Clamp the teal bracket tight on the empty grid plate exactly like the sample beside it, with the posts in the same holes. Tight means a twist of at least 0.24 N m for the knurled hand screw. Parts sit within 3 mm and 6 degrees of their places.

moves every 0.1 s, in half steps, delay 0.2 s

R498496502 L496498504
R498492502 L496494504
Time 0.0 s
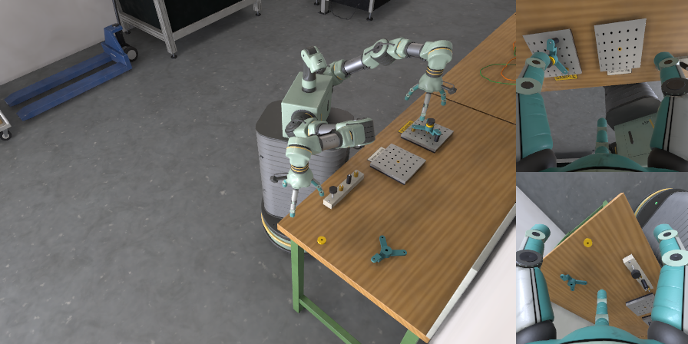C547 R512758460500600500538500592142t500418647i571541647m429541647e569716497 L650739556500600500461500408142t500582647i571459647m429459647e617706613

R498482502e502488500 L496484504e499490494
R498466504e504472500 L496468504e502474496
R500448504e504456500 L499450506e501456494
R500434504e502444502 L499436506e495450484
R500428504e500440502 L498432504e490450479
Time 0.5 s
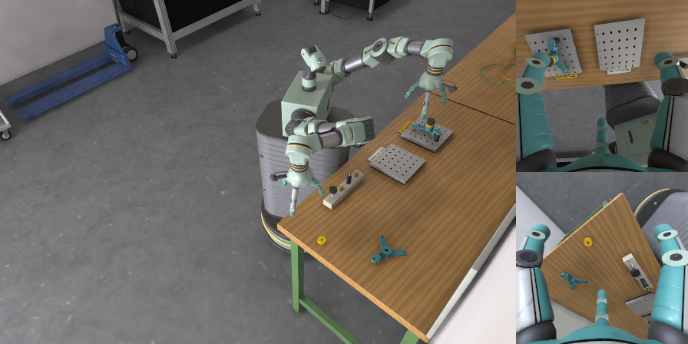C547 R512755460500600500538500592142t500418647i571541647m429541647e569714497 L650736555500600500461500408142t500582647i571459647m429459647e616704612

R498432502e500442502 L496434502e495450484
R498436502e502444500 L496438504e497450490
R498442502e502448498 L496444504e502450496
R498442504e502448498 L499444506e502450496
R498442504e504448498 L499444506e501448494
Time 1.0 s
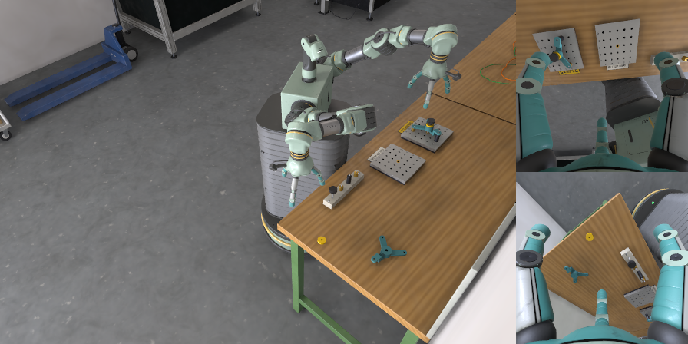C547 R512742460500600500539500592142t500418647i571541647m429541647e568701498 L650723555500600500461500408142t500582647i571459647m429459647e615693611

R498440504e502446498 L499442506e499448492
R498444502e504450498 L497446506e502448496
R498454502e506458495 L496456504e508450505
R498470502e507476493 L496472504e511466507
Le508484503
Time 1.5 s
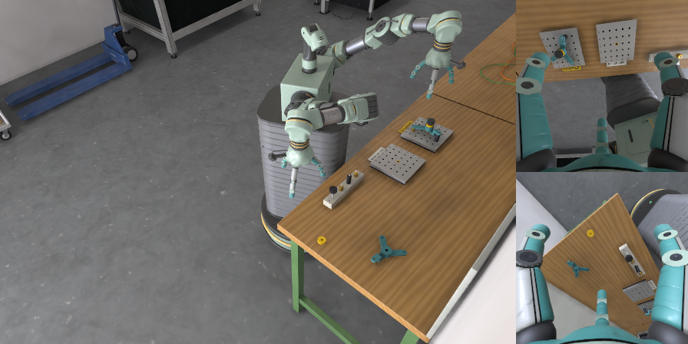C547 R512730460500600500538500592142t500418647i571541647m429541647e568688497 L650710556500600500461500408142t500582647i571459647m429459647e616679612

hold
hold
hold
hold
hold
B499498499
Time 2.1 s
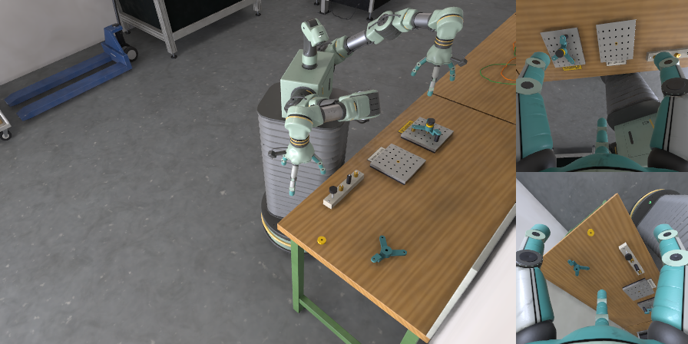C547 R512729460500600500538500592142t500418647i571541647m429541647e569686497 L650709555500600500461500408142t500582647i571459647m429459647e617676613

B497492494
B494482486
B490470477
B486460469
B482452463
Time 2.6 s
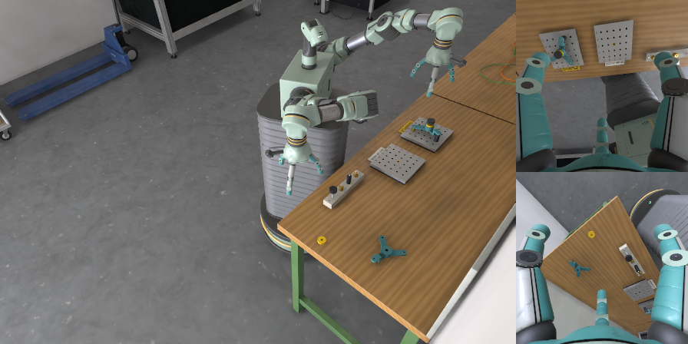C547 R508728459499600500540500592142t500418647i571541647m429541647e564686493 L648709552500600500460500408142t500582647i571459647m429459647e615676609

B479446459
B478443456
B478442455
B479444456
B480447459
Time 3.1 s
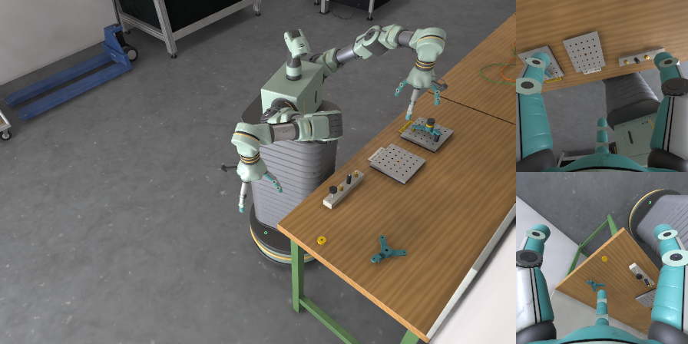C547 R464729442500600501553500585142t500418647i571541647m429541647e522686467 L615709514500600500447500415142t500582647i571459647m429459647e590676573

B483454463
B486461470
R505494508 B490471478
B493482486
B497492493
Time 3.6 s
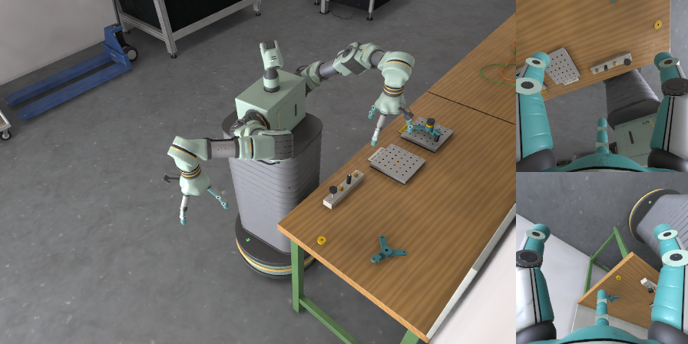C547 R427729434500600501563499578142t500418647i571541647m429541647e493686454 L586709487500600501437501422142t500582647i571459647m429459647e572676552

B500492494
B502484489
B503473480
B503462472
B503453466
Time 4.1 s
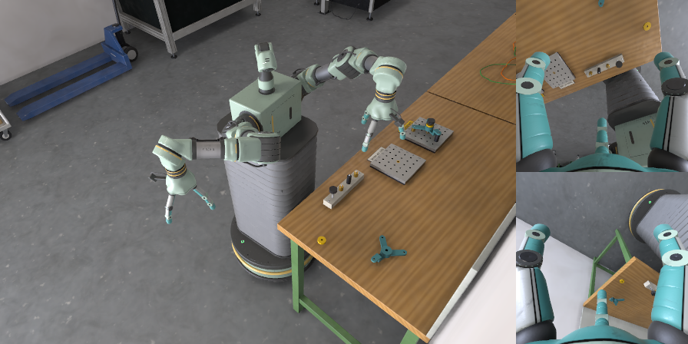C547 R419727435499600500566501575142t500418647i571541647m429541647e483686450 L580709481499600499434499425142t500582647i571459647m429459647e565676544

B503447462
B503443459
B503442457
B504442457
B504445459
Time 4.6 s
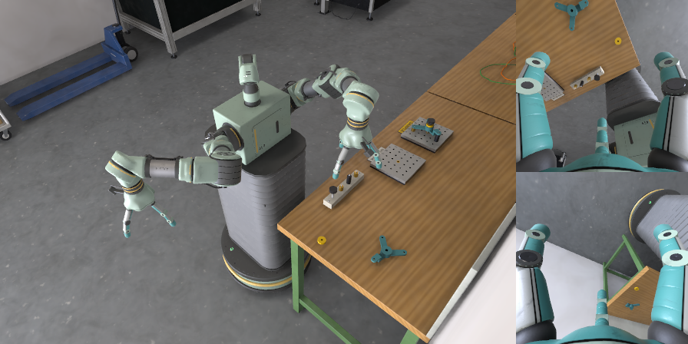C547 R381729422500600501575500566142t500418647i571541647m429541647e444686428 L546709446500600500424500435142t500582647i571459647m429459647e540676509

B503450463
B502457468
B502466475
B502476483
B501487491
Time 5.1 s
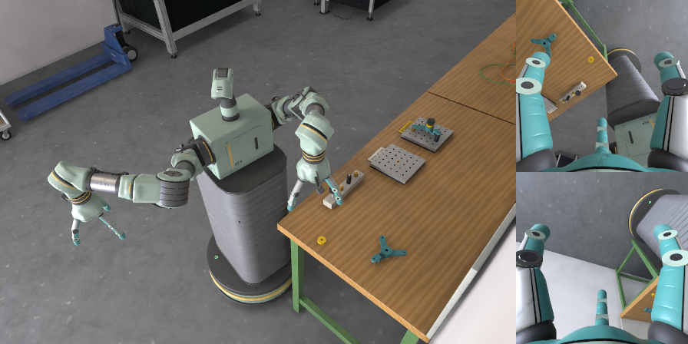C547 R346729417500600501583499555142t500418647i571541647m429541647e413686416 L513709419501600501416501445142t500582647i571459647m429459647e518676484

hold
hold
hold
hold
hold
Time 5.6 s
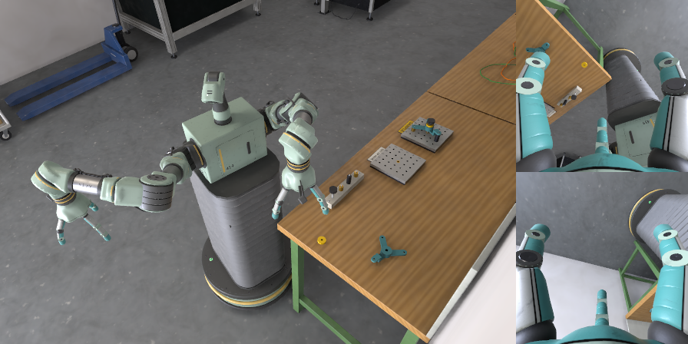C547 R341728417500600500585500553142t500418647i571541647m429541647e408686414 L509709415500600500415500447142t500582647i571459647m429459647e514676481

hold
hold
hold
hold
hold
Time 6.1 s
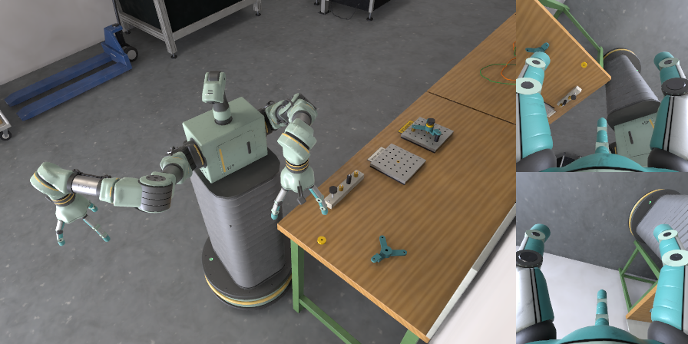C547 R340729416500600500585500553142t500418647i571541647m429541647e408686414 L507709415500600500415500447142t500582647i571459647m429459647e514676481

R498498502
L496500504
hold
hold
hold
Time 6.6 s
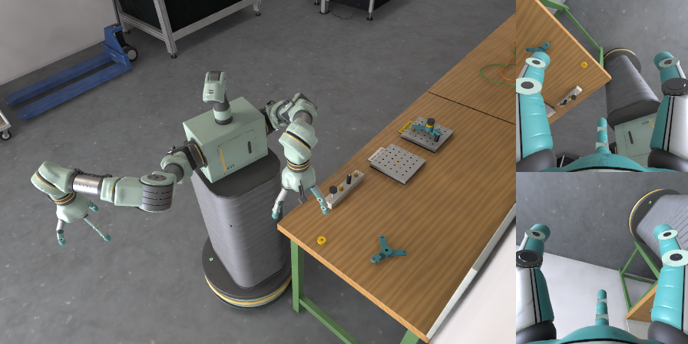C547 R340729416500600500585500553142t500418647i571541647m429541647e408686414 L507709415500600500415500447142t500582647i571459647m429459647e514676481

hold
hold
L503500510t500499500i499501500m501500500
L512510523500502500500t500491500i492505500m508505500
L524524540500504500500t500488500i490506500m510506500
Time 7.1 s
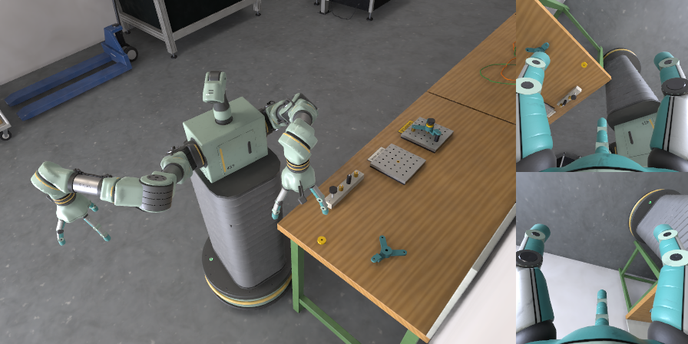C547 R340729417500600500585500553142t500418647i571541647m429541647e408686414 L507709415500600500415500447142t500582647i571459647m429459647e514676481

L542542563500506500500t500489500i490505500m510506500
L551554582500506500500t500492500i490505500m509505500
L561564597498508500500t500494500i490505500m510506500
L565570605498508502500t500495500i491506500m510505500
L568572609500510502500t500495500i491506500m509505500
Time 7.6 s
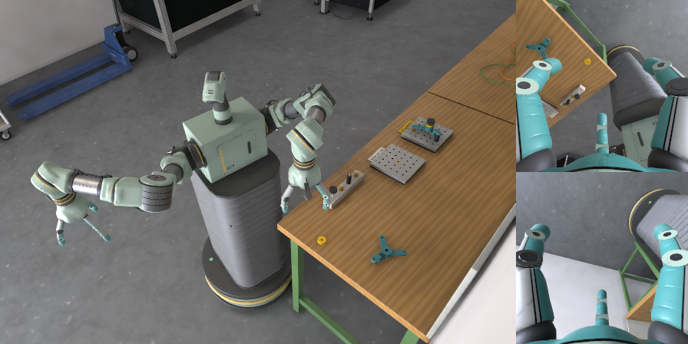C547 R340728417500600500585500553142t500418647i571541647m429541647e408686414 L515717426501600500413501450113t500566647i555468647m445468647e535674492

L568574611500512502500t500493500i490506500m510506500
L568576611502512500500t500492500i490506500m510506500
L570576610500514500500t500491500i490506498m510506499
L570576610502514500500t500492500i490506494m510506494
L572576610500514500500t500492499i490506489m510506489
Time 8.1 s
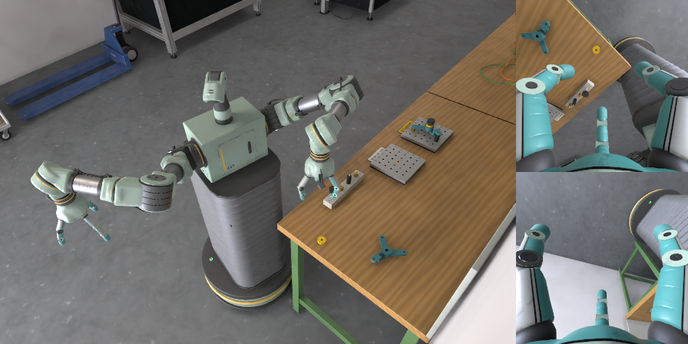C547 R340729417500600500585500553142t500418647i571541647m429541647e407686414 L528731446500600500410500456087t500557647i542476647m458476647e556680507

L570576610502514500500t500492500i489506488m511506488
L570574610500514500500t500488494i490505492m510505492
L570574610502514500500t500488491i491505496m509505496
L570576610500514500500t500489488i498501499m502502498
L570576610502514500500t500489491i497502499m503502499
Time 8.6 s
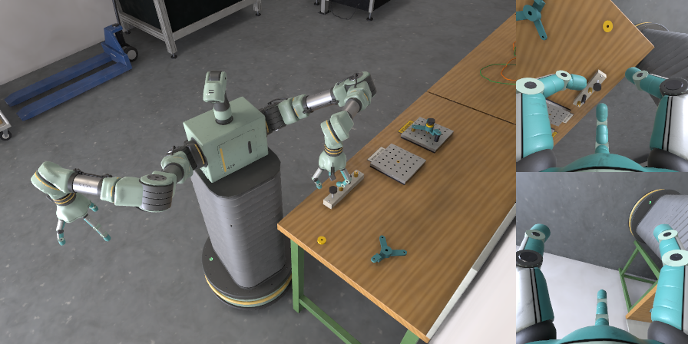C547 R340729417500600500585500553142t500418647i571541647m429541647e407686414 L542747467500600500406500465051t500541644i526485634m474485634e573691528

L570576608500514500500t500491495
L570576608500514500500t500493498
L570576608500514500500t500503502i496502498m504502498
L568576609502514500500t500507502i499500500m501500500
L568574609502512500500t500498499
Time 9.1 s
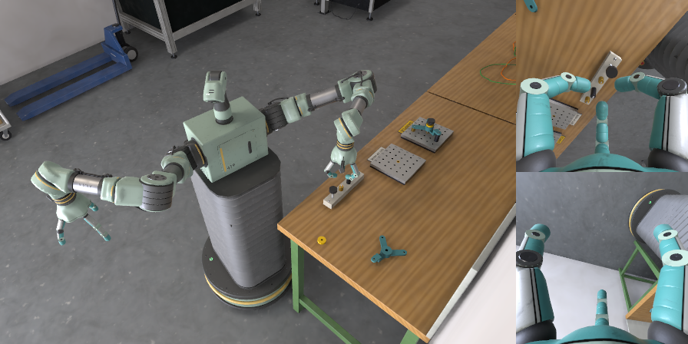C547 R340728417500600500585500553142t500418647i571541647m429541647e407686414 L558765491500600499403500476035t500527633i521488632m479488632e582707558

L568574609502512500500t500494498
L568576609500510500500
L567580607500510500500
L565584603500510500500
L558586591502510498500
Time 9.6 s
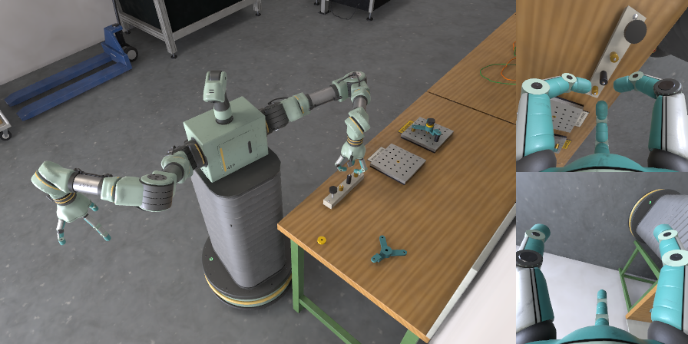C547 R341728417500600500585500553142t500418647i571541647m429541647e407686414 L572780513499600500401499484033t500525633i521488632m479487632e579725583

L547584576502508498500
L531574552
L517560529
L507538511
hold
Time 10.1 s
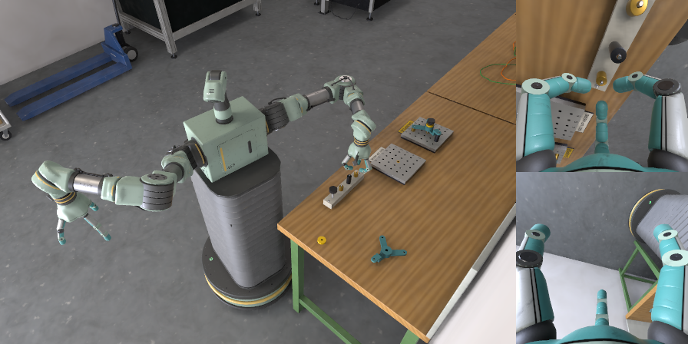C547 R341728417500600500585500553142t500418647i571541647m429541647e408686414 L581796526500600500401500489033t500525633i521488632m479487632e574736596

L498504502
hold
hold
hold
hold
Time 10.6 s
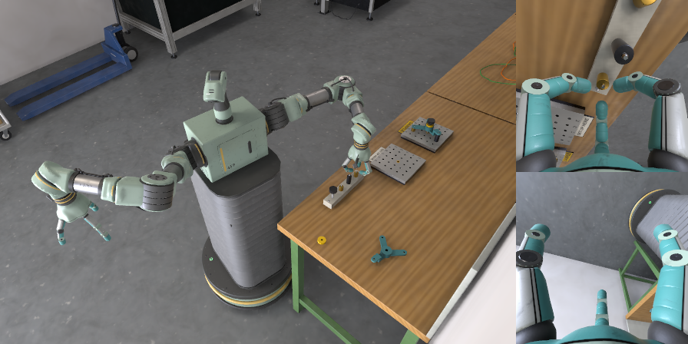C547 R341728417500600500585500553142t500418647i571541647m429541647e408686414 L582800527500600500401500489033t500525633i521488632m479487632e573737597

L496494502
hold
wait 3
L500516500
L500536500
L498544502
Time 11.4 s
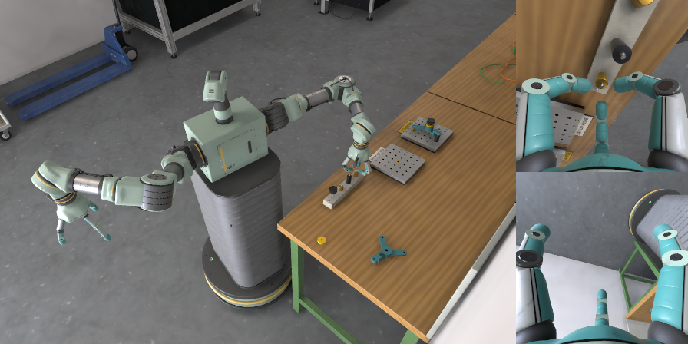C547 R341728417500600500585500553142t500418647i571541647m429541647e408686414 L581799527500600500401500489033t500525633i521488632m479487632e573737597

L498538502
L498524502
hold
hold
hold
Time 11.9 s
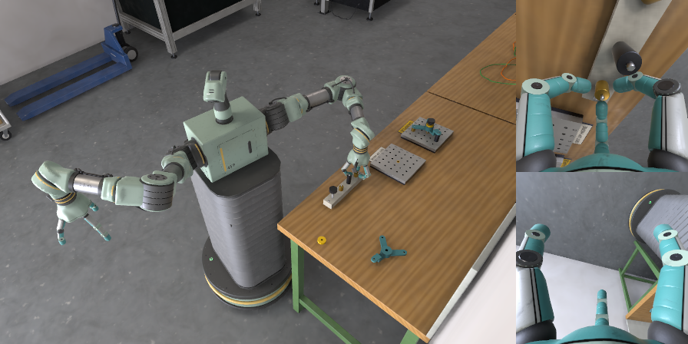C547 R341728417500600500585500553142t500418647i571541647m429541647e408686414 L582807527500600500401500489033t500525633i521488632m479487632e573737596

hold
Lt500492500i493504500m507505500
Lt500488500i490506500m510506500
Lt500489500i490506500m510506500
Lt500497500i496503500m505503500
Lt500501498i498502497m503502497
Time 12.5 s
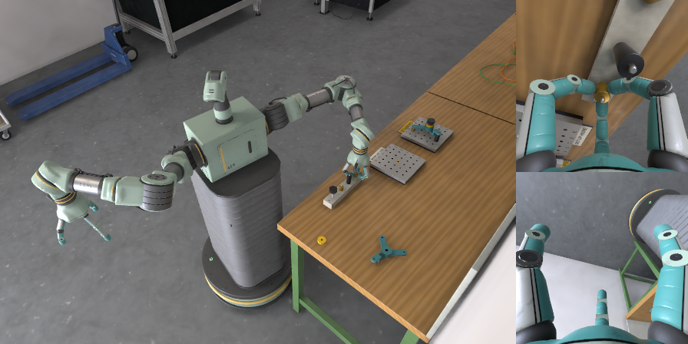C547 R341728417500600500585500553142t500418647i571541647m429541647e408686414 L581807527500600500401500489016t500516633i514492633m486492633e573737596

Lt500497495i493505493m508505493
Lt500493493i488506490m512507490
Lt500492495
L498494502
L498488502i489506493
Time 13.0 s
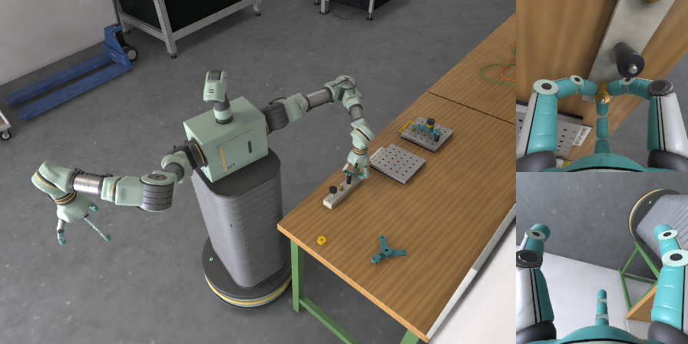C547 R341728417500600500585500553142t500418647i571541647m429541647e408686414 L582807527500600500401500489015t500516631i513493631m487493632e573737596

L498480500
L498468500
L506460505500498500500
L519452516500494500500
L543454532500486500500
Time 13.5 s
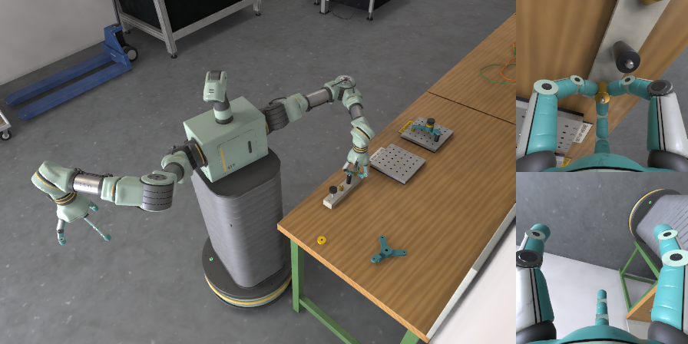C547 R341728417500600500585500553142t500418647i571541647m429541647e408686414 L582804527500600500401500489015t500516631i513493632m487493632e573737597

L571460550500480500500
L594470566500474500500
L609478575500470500500
L613488580500470500500
L613496580500470500500
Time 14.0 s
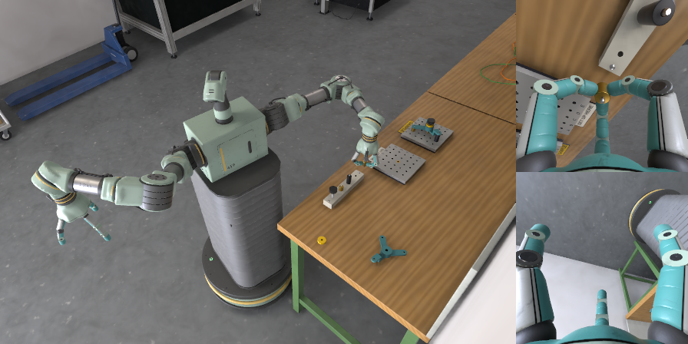C547 R341728417500600500585500553142t500418647i571541647m429541647e408686414 L594796535500600500403500477015t500516631i513493632m487493632e570739601

L605508575502472498500
L590522564502474498500
L564534545502480498500
L534538527
L513530511
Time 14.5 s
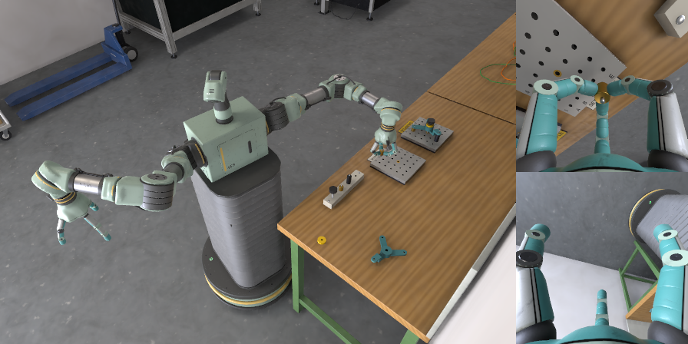C547 R341728417500600500585500553142t500418647i571541647m429541647e408686414 L616799551499600500410499457015t500516631i513493632m487493632e569738603

L502518504500498498500
hold
hold
hold
hold
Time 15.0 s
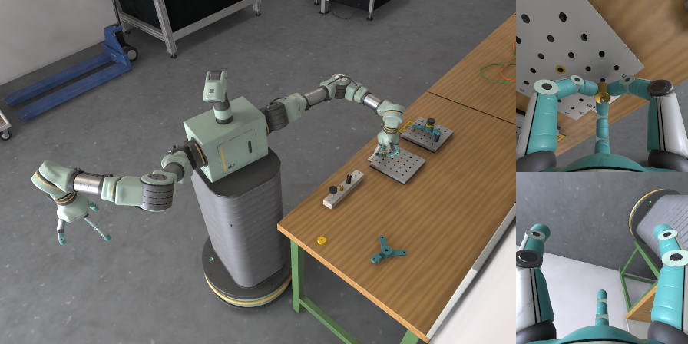C547 R341728417500600500585500553142t500418647i571541647m429541647e408686414 L618803552500600500411500455015t500516631i513493632m487493632e569738602

L496500502502500498500
L496504502
L496510502502500498500
L498512502
L498512500
L498510500
L498510500
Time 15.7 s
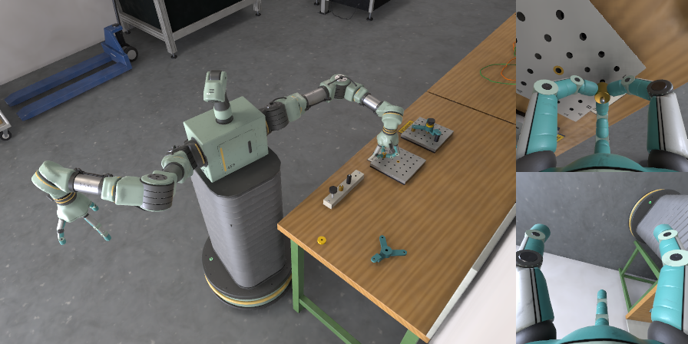C547 R341728417500600500585500553142t500418647i571541647m429541647e408686414 L618805552501600501411501455015t500516631i513493632m487493632e569739602

L498512502
L498512502
L498512502
hold
hold
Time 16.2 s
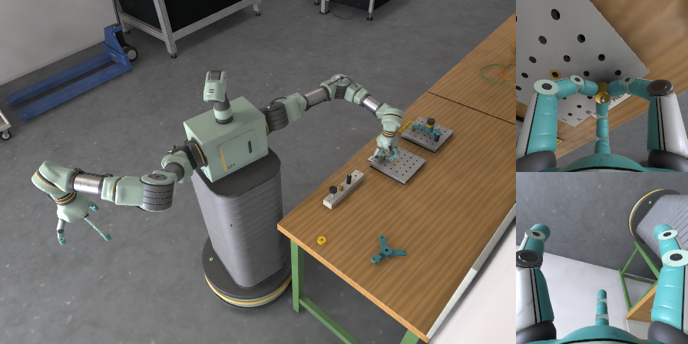C547 R341728417500600500585500553142t500418647i571541647m429541647e408686414 L618808552501600501411501455015t500516631i513493632m487493632e569739602

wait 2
Lt500497498i494503496m506504496
L498498502t500500501i499500500m501500500
Lt500502500i501499500m499499500
L498496502t500503500i502499500m498498500
L498494502t500504500i503498500m497498500
L498490500t500506500i506496500m493496500
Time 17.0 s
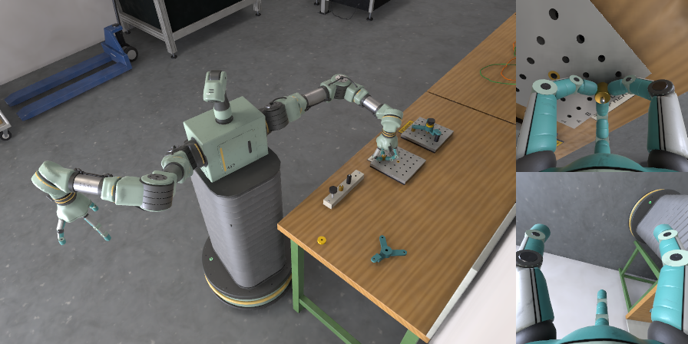C547 R341728417500600500585500553142t500418647i571541647m429541647e408686414 L618809552501600501411501455018t500518632i514492632m486492632e569738602

L496478500e498508500
L494466499t500503501i504497501
L483452491500504500500
L468446479500508500500
L440442457500512500500
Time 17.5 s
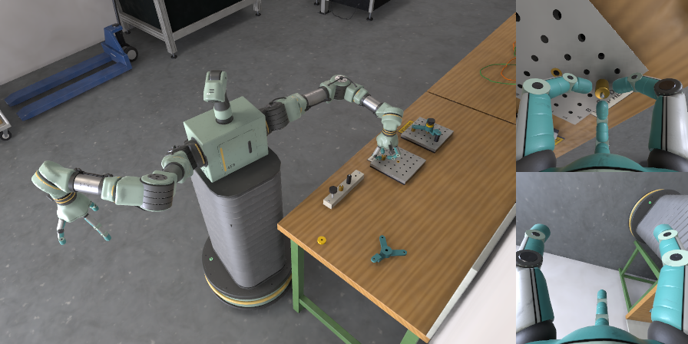C547 R341728417500600500585500553142t500418647i571541647m429541647e408686414 L618805552501600501411501455032t500524632i521488632m479488632e569740603

L414444439500516500500m500500501
L395448425500518500500
L389452419500522502500
L384458418500522502500
L384462416498522502500
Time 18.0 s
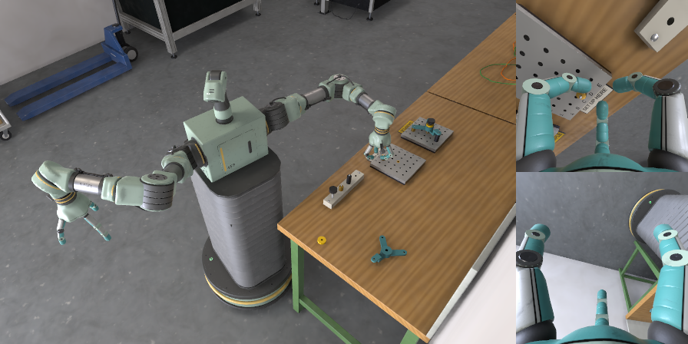C547 R341728417500600500585500553142t500418647i571541647m429541647e408686414 L604795542502600501407502464033t500525633i521488633m479488633e569739603

L382468416498522502500
L384474418498520502500
L393490425500520502500
L408506436500516502500
L438522457498512502500
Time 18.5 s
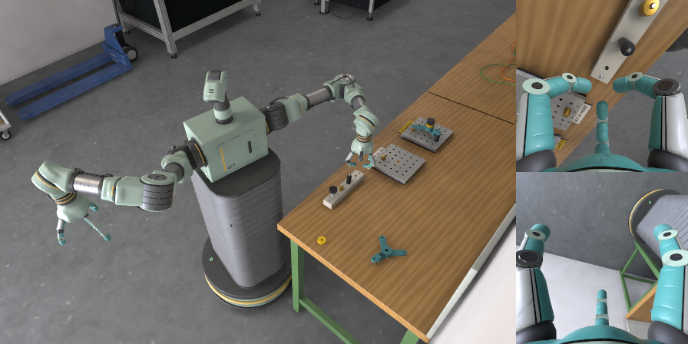C547 R341728417500600500585500553142t500418647i571541647m429541647e408686414 L579789523501600501402501479033t500524633i521488633m479488633e575733593

L466530479
L488524495
hold
hold
hold
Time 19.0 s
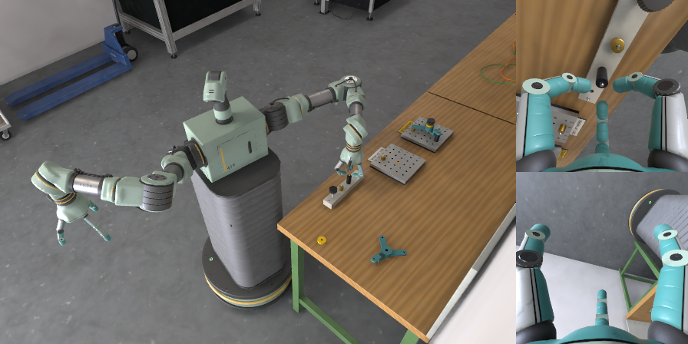C547 R341728417500600500585500553142t500418647i571541647m429541647e408686414 L571793518500600500401500485033t500524633i521488633m479488633e578732588

hold
L500518502
L500538502
L500558502
L500562502
L500556502
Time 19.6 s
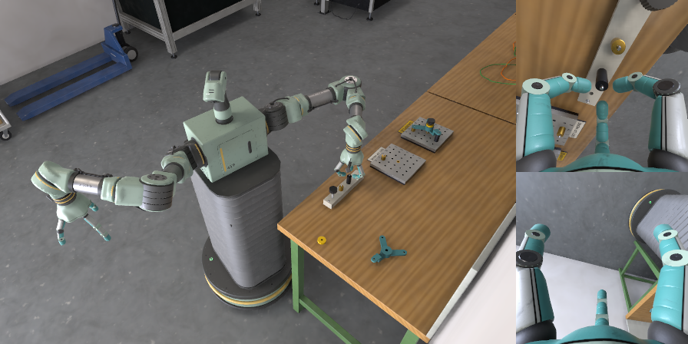C547 R340728417500600500585500553142t500418647i571541647m429541647e408686414 L571797518500600500401500485033t500524633i521488633m479488633e578733588

L498542502
L498524500
hold
hold
hold
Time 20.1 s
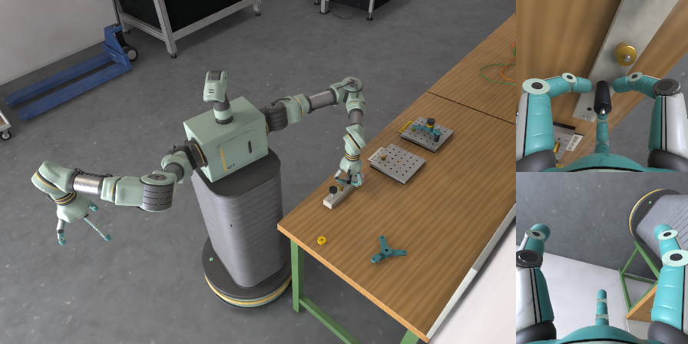C547 R341728417500600500585500553142t500418647i571541647m429541647e408686414 L572807518500600500401500485033t500524633i521488633m479488633e578734587

hold
Lt500491500i493504500m508504500
Lt500488500i490506500m511506500
Lt500489500i490506500m511506500
Lt500501499i498501498m502501498
Lt500500496i496502495m504503494
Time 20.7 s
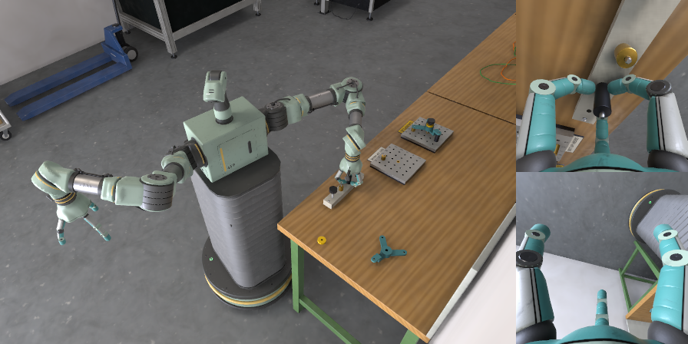C547 R341728417500600500585500553142t500418647i571541647m429541647e408686414 L572807518500600500401500485017t500516633i514491633m485492634e578734586

Lt500496494i492505492m509505491
L498494502t500493495i491505493m510505492
L498490502t500494497m509504494
L498480502
L498470502i491505494m509505494
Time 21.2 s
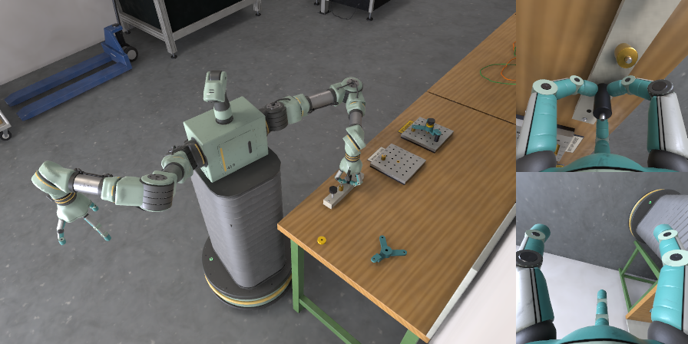C547 R341728417500600500585500553142t500418647i571541647m429541647e408686414 L572807518500600500401500485015t500516630i513493631m487493631e578734587

L508460503500498500500
L525452506500494500500
L555454511500488500500
L588460518500484500500
L615470524500478500500
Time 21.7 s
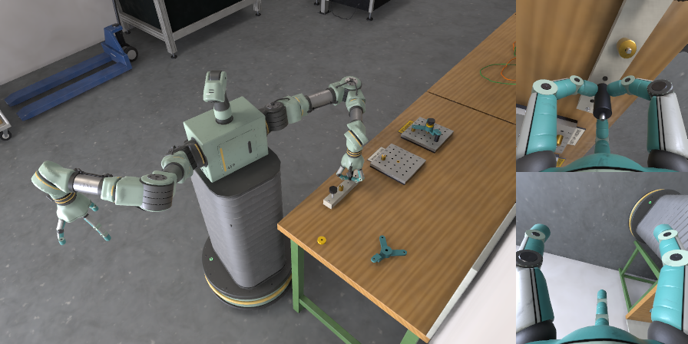C547 R341728417500600500585500553142t500418647i571541647m429541647e408686414 L575800518500600500402500482015t500516631i513493631m487493631e577733589

L631480527502476500500
L635486526502474500500
L637490528502474500500
L637492528500472498500
L637492528500472498500
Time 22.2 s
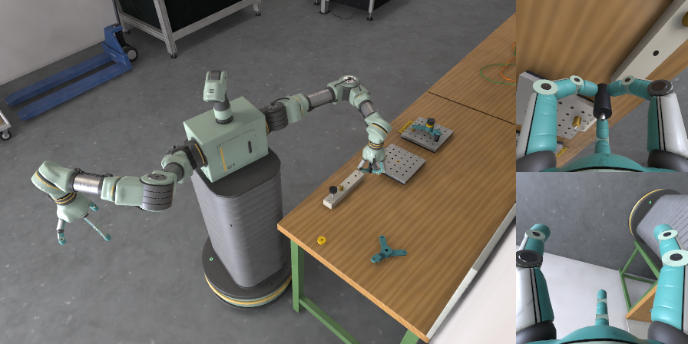C547 R341728417500600500585500553142t500418647i571541647m429541647e408686414 L600796523499600500406499466015t500516631i513493631m487493631e577733589

L637496528500472498500
Re502500500 L637500528500474498500e525484438
L629510525500478496500
L612522522500480496500
L582532517500484496500
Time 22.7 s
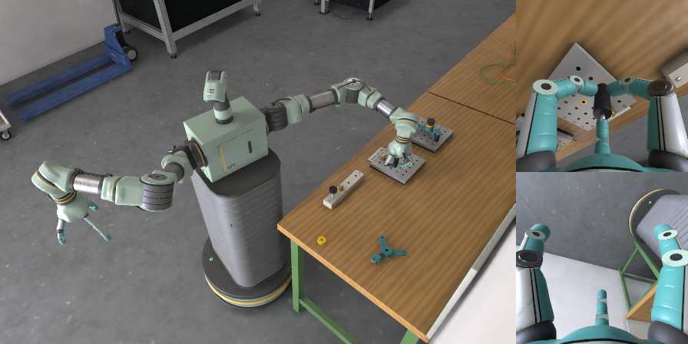C547 R341728417500600500585500553142t500418647i571541647m429541647e408686414 L626796528498600500413498450015t500516631i513493631m487493631e580732583

L547538510
L519532506
L504518502
hold
hold
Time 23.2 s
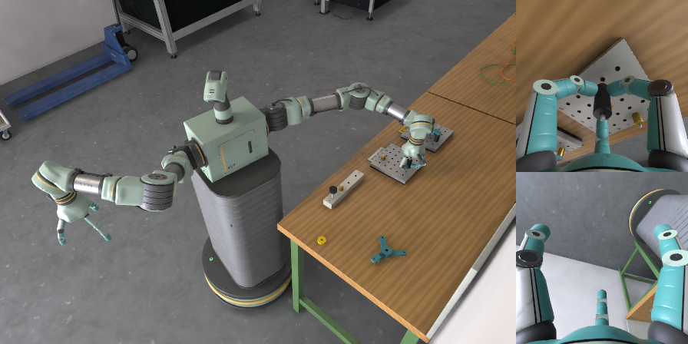C547 R341728417500600500585500553142t500418647i571541647m429541647e408686414 L639803531500600500418500443015t500516631i513493631m487493631e583732572

hold
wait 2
L496498500
L494502501
L494506503
L494508503m508506494
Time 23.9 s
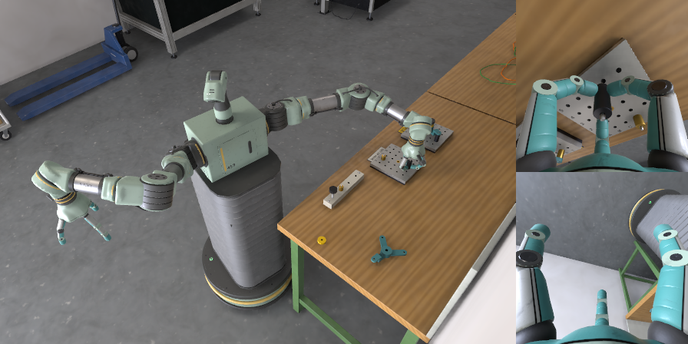C547 R341728417500600500585500553142t500418647i571541647m429541647e408686414 L639804531500600500418500443015t500516631i513493631m487493631e583732572

L496508502
L496508500
L498508500
L498508500
L498508500
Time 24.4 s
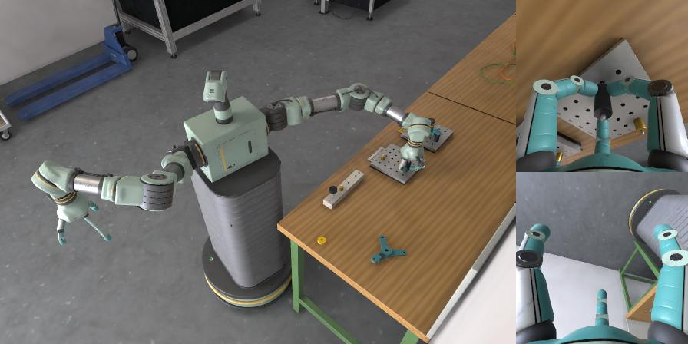C547 R341728417500600500585500553142t500418647i571541647m429541647e408686414 L639806531500600500418500443015t500516631i513493631m486493631e583733572

L496508500
L496508500
L498508500
L498506500
hold
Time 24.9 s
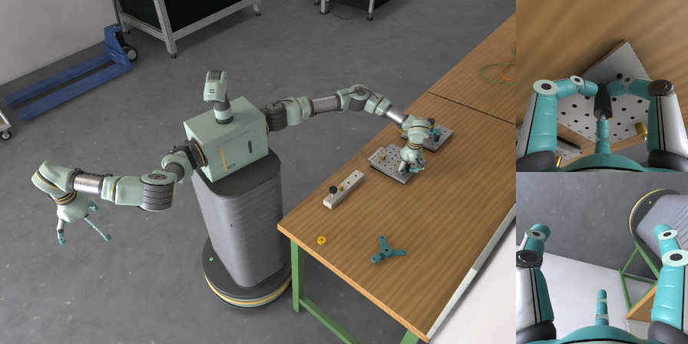C547 R341728417500600500585500553142t500418647i571541647m429541647e408686414 L639809531500600500418500443015t500516631i513493631m486493631e583734572

Lt500494496i492506494
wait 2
Lt500497498i496503497m505503497
Lt500500501i499500500m501500500
L496496500t500501500i501499500m499499500
Lt500503500i502498500m498499500
L498494502t500504500i503498500m497498500
L498490502t500506500i506497500m494497500
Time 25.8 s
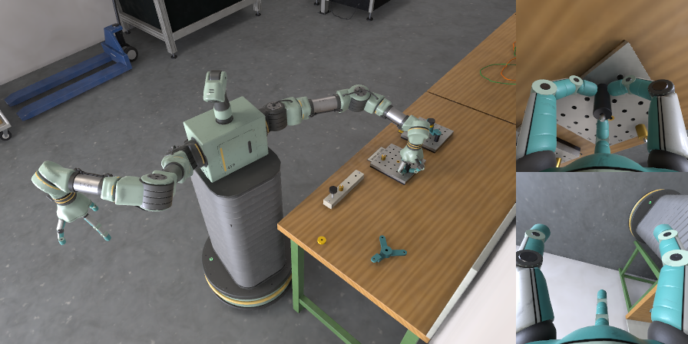C547 R341728417500600500585500553142t500418647i571541647m429541647e408686414 L639809531500600500418500443019t500518631i514492631m485492631e583734572

L498478502t500505501i506497501m495496501
L498464500t500503501
L498448500500500500500i502499501
L492438501t500501501
L473434494500504500500
